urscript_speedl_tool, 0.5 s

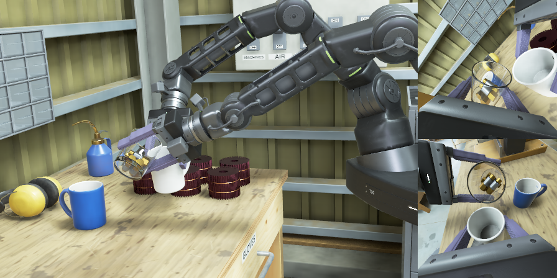R -126 348 1222, -13 73 -67, -97 4 24, 79. L -185 305 1139, -89 39 25, 46 81 36, 75. Camera 467, -1 23 97, 100 6 0

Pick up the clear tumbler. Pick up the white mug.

speedl(in_tool([0.001, -0.001, -0.002, 0.02, -0.05, 0.02]), a=5) # right
rq_move(95) # right
speedl(in_tool([0.032, -0.017, -0.019, 0.26, -0.13, 0.56]), a=5) # left
rq_move(103) # left
